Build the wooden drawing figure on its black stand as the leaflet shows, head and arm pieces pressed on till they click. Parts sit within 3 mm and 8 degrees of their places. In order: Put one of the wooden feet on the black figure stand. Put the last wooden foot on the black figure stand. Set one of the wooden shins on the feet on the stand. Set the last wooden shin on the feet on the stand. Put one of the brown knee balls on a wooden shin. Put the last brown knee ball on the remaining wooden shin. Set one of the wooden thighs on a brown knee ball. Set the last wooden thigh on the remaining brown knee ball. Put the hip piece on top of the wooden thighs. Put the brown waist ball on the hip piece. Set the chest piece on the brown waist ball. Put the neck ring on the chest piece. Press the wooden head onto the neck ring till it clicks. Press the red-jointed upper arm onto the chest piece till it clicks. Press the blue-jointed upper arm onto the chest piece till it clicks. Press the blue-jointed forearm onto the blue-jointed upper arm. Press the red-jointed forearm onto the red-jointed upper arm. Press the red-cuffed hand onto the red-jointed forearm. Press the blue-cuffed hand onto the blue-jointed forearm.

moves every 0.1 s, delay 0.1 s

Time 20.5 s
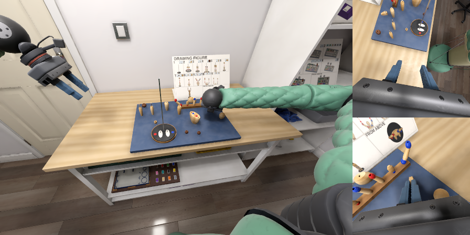C541 R554610402531570564590500457004e658556337 L410560354550586508515500401049e309539251

R497454500500484500500
R491456499500473500500
R484464498500464501500e523493467
R474477495500460501500e519496472
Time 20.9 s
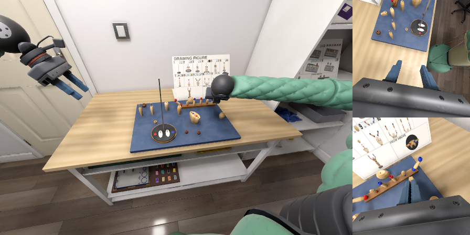C541 R551593403510571570599499487004e665552329 L410560354550586508515500401049e309539251

R465485492501460501500
R459491490501459501500
R455495487500458501500
R455496485500459501500
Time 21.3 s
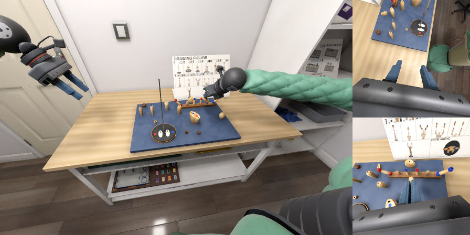C541 R536588399469571564589499545004e670552319 L410560354550586508515500401049e309539251

R455496485500459501500e491497514
R456496484500460501500e486495521
R457496483500461500500e481495528
R459498482499461500500e476495533
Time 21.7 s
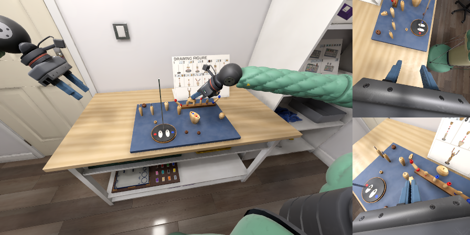C541 R517587393438570535548499588004e668551323 L410560354550586508515500401049e309539251

R461498481499461500500
R461498480500461501500
R462499478499460501500
R463499477499459500500
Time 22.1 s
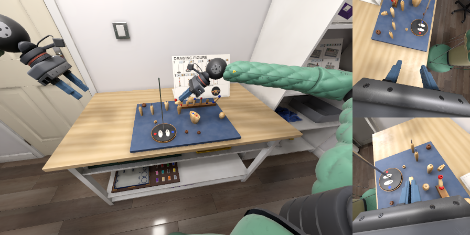C541 R500586385429571495492499600004e658549337 L410559354550586508515500401049e309539251

R463498477500459500500
R465499477500459500500e442506549
R468499478500461500500e440505545
R471501479500460500500e435505543
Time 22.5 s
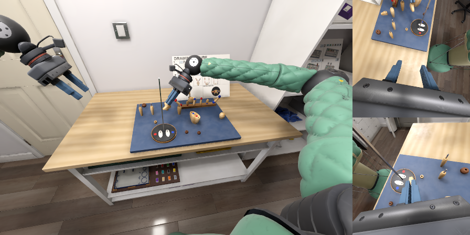C541 R485586375445570454436500577004e637552357 L410560354550586508515500401049e309539250

R475504480500460500500
R482509481500461500500
R490516481500461500500e440511527
R499524481500463500500e450512520
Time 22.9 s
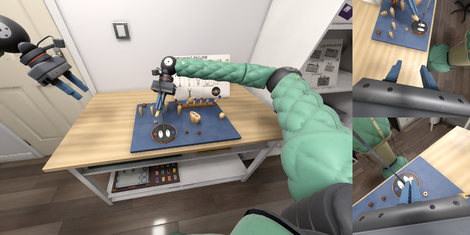C541 R476590367480570432404500527004e612555372 L410560353550586508515500401049e309539250

R507530481500468500500
R510529481501479500500
R508523481501489500500
R504515484
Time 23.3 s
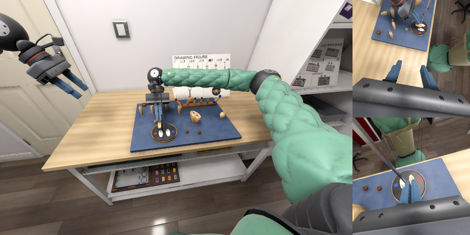C541 R478601359509570430401500487004e598559378 L411559353550586508515500401049e310538250

R502511488
R502505494
hold
hold
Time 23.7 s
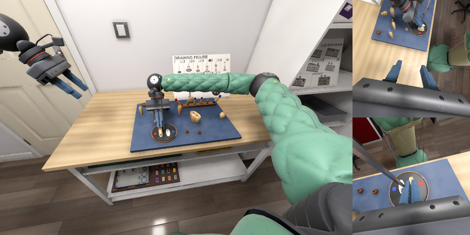C541 R478605355510571430401500486004e598563378 L410559353550586508515500401049e309538250

hold
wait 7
R502499499499500499500
R502498499498500498500
R501499498498500498500
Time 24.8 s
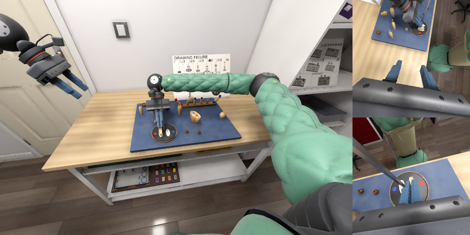C541 R479605355511570429401501486004e598563378 L410559353550586508515500401049e309538250

R501500499
R501501499
R501502499e496500501
R501503500
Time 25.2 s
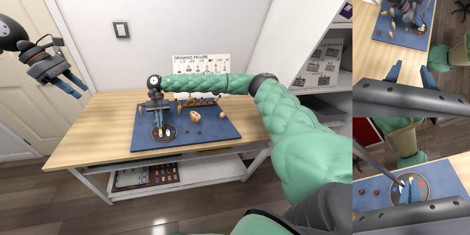C541 R478606355512569428401502486004e597563378 L410559353550586508515500401049e309538250

R501503500
R501504499
R501502499
R502502499
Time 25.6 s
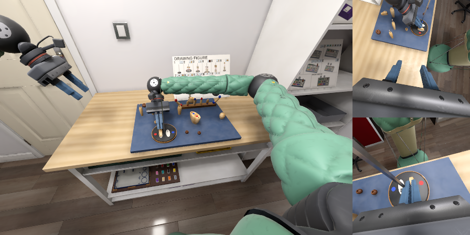C541 R478609355512569428401502486004e597564378 L410560353550586508515500401049e309539250

R502501499
hold
R501500499
hold
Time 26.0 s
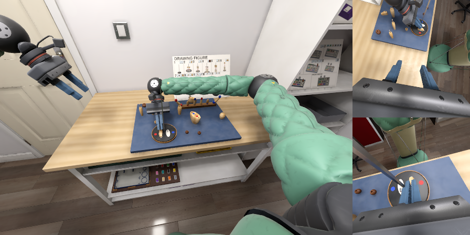C541 R479609355511569428401502486004e597565378 L411560353550586508515500401049e309539250

hold
R501499499500500500510
R501499499500500500506
hold
hold
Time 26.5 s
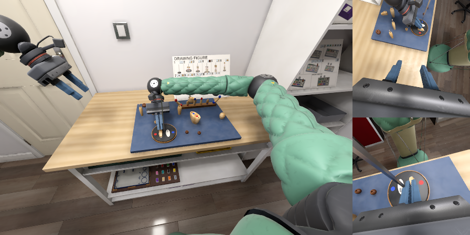C541 R478610355512568428401502486010e597565378 L410560353550586508515500401049e309539250

hold
R502499500
hold
hold
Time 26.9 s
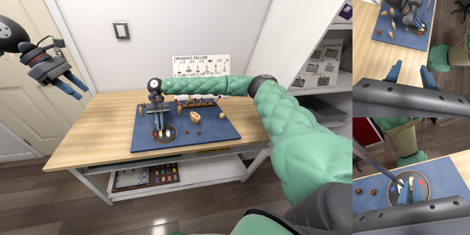C541 R479610355512568428401502486009e597565378 L410560353550586508515500401049e309539250

R500493504
R499487511501501500500
R498480523504503501500
R497476533508506501503e496482502
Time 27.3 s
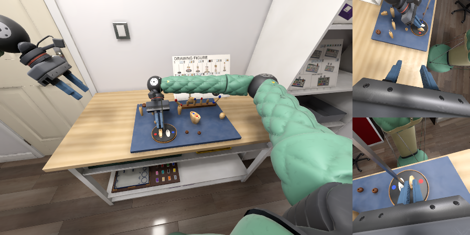C541 R478607357511569428401502486009e597564378 L410560353550586508515500401049e309539250

R497482540518512501500e505476500
R497491543527518501506e511474496
R499496544530520499500
R500498545532521497503
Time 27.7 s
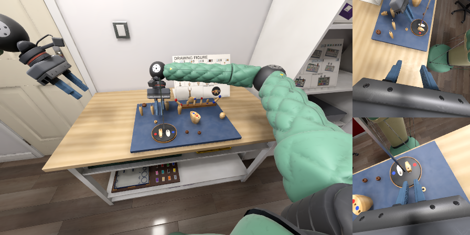C541 R477600374500584446400502504015e601553377 L411559353550586508515500401049e309538250

R501496545531521494500
R502496544530521492500
R503495543530521489500e483472503
R505495543529521487505e474472505
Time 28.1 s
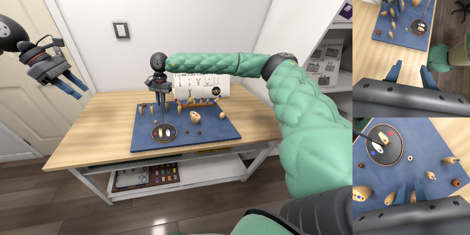C541 R476599394498599490407502536018e602541376 L410559353550586508515500401049e309538250

R506496541526520486500e470476506
R508500537522518486500
R509507530517513489500
R510516521510507493500
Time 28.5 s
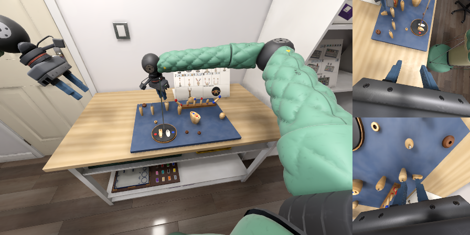C541 R479599412520595525422501563023e592530377 L410560353550586508515500401049e309539250

R509516512505503496500
R506511506
R503504501
hold
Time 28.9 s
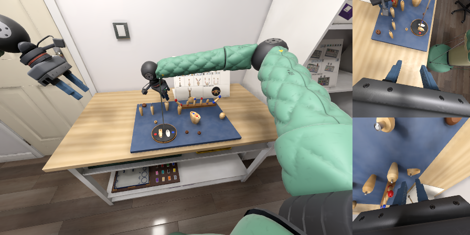C541 R482605418529590532427500568023e589532378 L411560353550586508515500401049e309538250

hold
hold
hold
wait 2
R501504500
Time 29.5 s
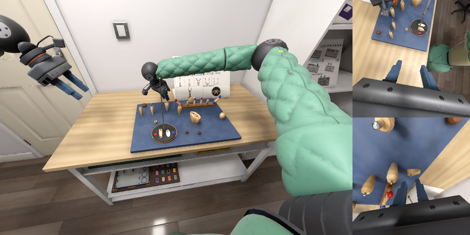C541 R482605419529590532426500568023e589532378 L411560353550586508515500401049e309539250

R502510502499500501500
R503514503
R504516503
R504513502
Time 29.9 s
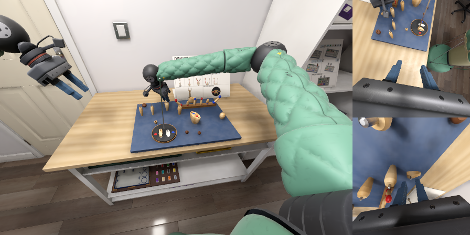C541 R483609420528591531426500568023e589534379 L411560353550586508515500401049e309539250

R503507501
R502503500
R501500500
hold
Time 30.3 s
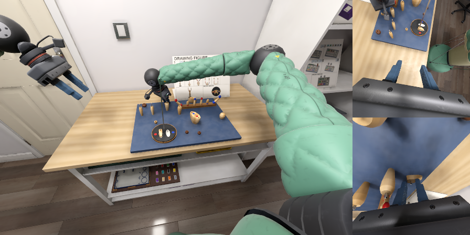C541 R483614420528591531426500568023e589537379 L411560353550586508515500401049e309539250

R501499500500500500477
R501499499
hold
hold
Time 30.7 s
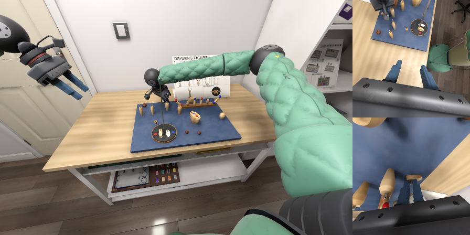C541 R483614420528591531426500568004e589537379 L411560353550586508515500401049e309539250

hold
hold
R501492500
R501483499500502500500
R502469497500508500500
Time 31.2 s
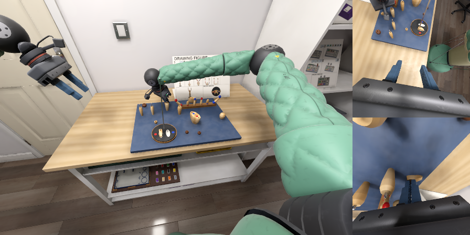C541 R483613420528591531426500568004e589536379 L411560353550586508515500401049e309539250

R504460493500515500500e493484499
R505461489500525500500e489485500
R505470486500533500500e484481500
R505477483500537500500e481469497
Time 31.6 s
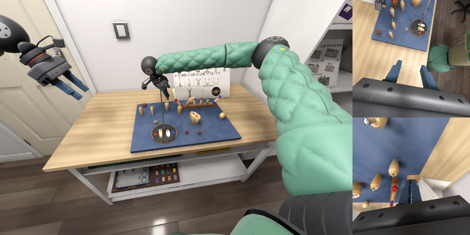C541 R485598418534591524444500583004e588529378 L410560353550586508515500401049e309539250

R506479481500538500500e483464494
R507483478500538500500e486467493
R507487475500538500500e492476494
R507492473500538500500e499491497
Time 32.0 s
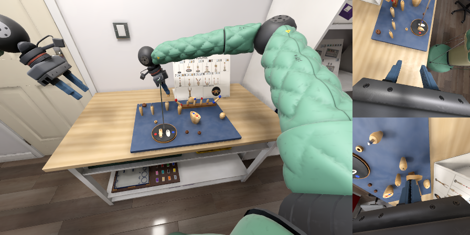C541 R487590410542591502498499600004e584513375 L411560353550586508515500401049e310538250

R507496472500537500500e506501499
R507497470500538500500e510504499
R506498469500538500500e515502497
R505499469500538500500e517503496
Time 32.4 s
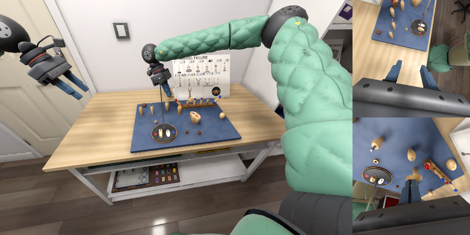C541 R489588398537591479552499585004e588510372 L411560353550586508515500401049e310538250

R505499470499538500500e520503495
R505499470499538500500e526512496
R504498471500538500500e529511494
R505500472500538500500e529505490
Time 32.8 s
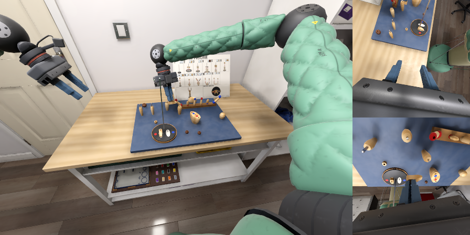C541 R491588385520591462590498543004e599510369 L411560353550586508515500401049e309538250

R504499472500538501500e530501487
R504500473500538501500e531501486
R504502475500538500500e530501485
R503506478499538500500e528501485
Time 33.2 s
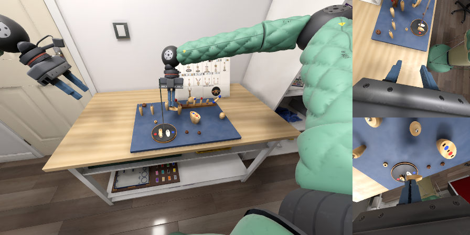C541 R492588373496591458599498487004e613510362 L410560353550586508515500401049e309539250

R502509480499538500500e526501485
R502514483500538500500e522500486
R501519486500537500500
R498521488500533501500e514510495
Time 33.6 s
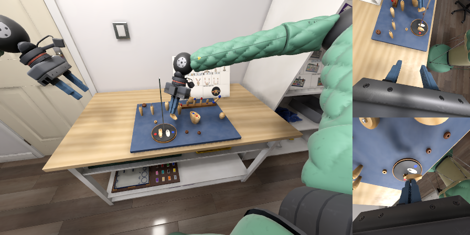C541 R492592364474591466576498435004e626509355 L410560354550586508515500401049e309539250

R495523489500528500500e506513502
R491522490500518500500e493507508
R487518491500507500500e483502513
R488514492e482501513
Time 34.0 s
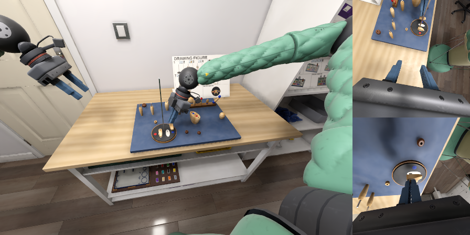C541 R490602360462590479544498410004e628511354 L410560354550586508515500401049e309539251

R492509495500501500500e486502510
R497503497e492502506
hold
hold
